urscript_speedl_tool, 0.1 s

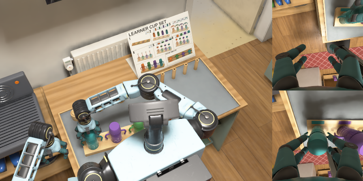R -261 1246 654, 0 100 0, 95 0 31, 51, tips 19 -33 131, 19 34 131, -19 34 131, -19 -34 131. L -379 1158 505, 0 100 0, 96 0 28, 60, tips 19 38 131, 19 -38 131, -19 -39 131, -19 38 131. Base. Camera 1403, -2 81 59, 100 3 0

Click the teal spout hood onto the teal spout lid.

speedl(in_tool([0.000, 0.000, 0.000, 0.00, 0.00, 0.00]), a=5) # right
rq_move(115) # right
set_thumb([0.000, 0.000, 0.000]) # right
set_index([0.000, -0.010, 0.001]) # right
set_middle([0.000, -0.009, 0.000]) # right
set_ring([0.000, 0.009, 0.000]) # right
speedl(in_tool([0.000, 0.000, 0.000, 0.00, 0.00, 0.00]), a=5) # left
rq_move(118) # left
set_thumb([0.000, 0.000, 0.000]) # left
set_index([0.000, 0.000, 0.000]) # left
set_middle([0.000, 0.000, 0.000]) # left
set_ring([0.000, 0.000, 0.000]) # left
set_base([0.000, 0.000, 0.00])
